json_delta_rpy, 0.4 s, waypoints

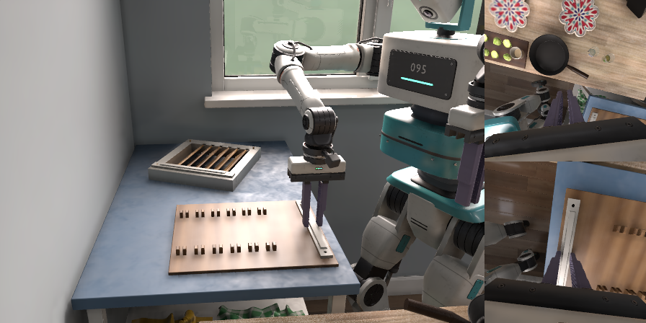R 443 -1 28, 0 0 -100, 93 -38 0, 23. L 360 329 222, 0 0 -100, 100 -1 0, 13. Base. Camera 1040 758 572, -43 -82 -38, -89 46 0

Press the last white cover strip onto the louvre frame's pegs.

{"right": {"position": {"x": -0.3, "y": -0.3, "z": -2.7}, "rotation": {"roll": 0.1, "pitch": 0.1, "yaw": 0.5}, "grip": 0.00}, "left": {"position": {"x": 0.3, "y": 0.1, "z": -0.2}}, "base": {"forward": -0.1, "left": -0.1, "turn_left": 0.0}}
